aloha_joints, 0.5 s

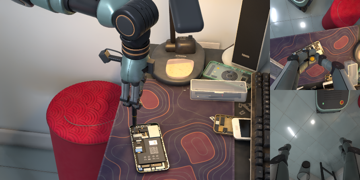R joints 4 0 104 0 -108 -90, 433 -237 65, 0 0 -100, 0 100 0, 126, tips 0 -75 146, 12 74 147, -12 74 147. L joints 24 44 65 38 -98 -74, 476 578 123, -6 2 -100, -55 84 5, 0, tips 0 5 145, 12 -5 146, -12 -4 146. Torso joints 750. Camera 1127 124 826, -63 44 -65, 58 81 -1
[0.419, 0.771, 1.137, 0.656, -1.714, -1.293, 0.00, 0.000, 0.005, 0.145, 0.012, -0.005, 0.146, -0.012, -0.004, 0.146, 0.067, -0.001, 1.815, -0.002, -1.881, -1.571, 1.00, 0.000, -0.075, 0.146, 0.012, 0.074, 0.147, -0.012, 0.074, 0.147, 0.750]

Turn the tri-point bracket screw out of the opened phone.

[0.360, 0.787, 1.220, 0.665, -1.658, -2.434, 0.00, 0.000, 0.000, 0.142, 0.012, 0.000, 0.144, -0.012, -0.001, 0.144, 0.066, -0.001, 1.815, -0.003, -1.881, -1.571, 1.00, 0.000, -0.075, 0.146, 0.012, 0.074, 0.147, -0.012, 0.074, 0.147, 0.750]
